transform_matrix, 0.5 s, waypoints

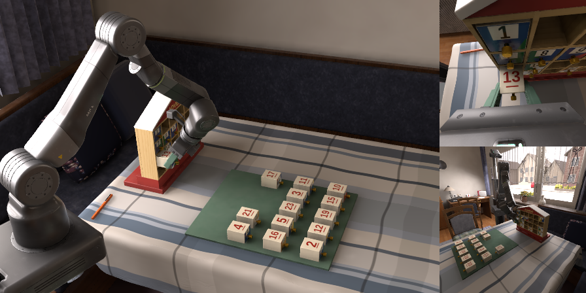R 546 19 126, -20 54 -82, 94 35 0, 45. Base. Camera -462 -1225 1134, 60 61 -52, 69 -72 -5
matrix: -0.288 0.936 -0.202 0.546 0.766 0.352 0.537 0.019 0.574 0.000 -0.819 0.126; gripper: 0.045
base: 0.000 0.000 0.000

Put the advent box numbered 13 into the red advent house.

matrix: -0.282 0.938 -0.200 0.539 0.762 0.346 0.547 0.038 0.582 0.002 -0.813 0.127; gripper: 0.041
